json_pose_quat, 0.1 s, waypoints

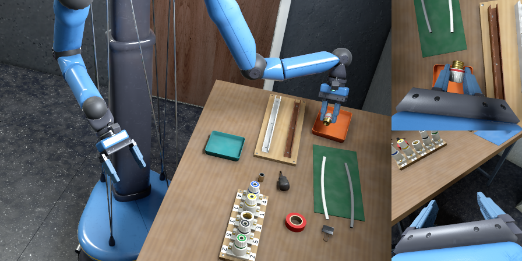R 362 -143 880, 71 28 -65, 40 -92 3, 94. L 310 633 883, 38 -23 -90, -76 -63 -16, 33. Base. Camera 1441 -435 1959, -70 33 -63, 37 93 8
{"right": {"position": [0.362, -0.143, 0.880], "rotation": [0.071, -0.887, -0.191, -0.414], "gripper": 0.094}, "left": {"position": [0.310, 0.633, 0.883], "rotation": [0.021, 0.873, -0.432, 0.225], "gripper": 0.033}, "base": [0.000, 0.000, 0.000]}

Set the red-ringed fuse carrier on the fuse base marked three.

{"right": {"position": [0.362, -0.142, 0.880]}, "left": {"position": [0.378, 0.562, 0.893], "rotation": [-0.082, 0.829, -0.540, 0.120], "gripper": 0.001}, "base": [0.000, 0.000, 0.001]}
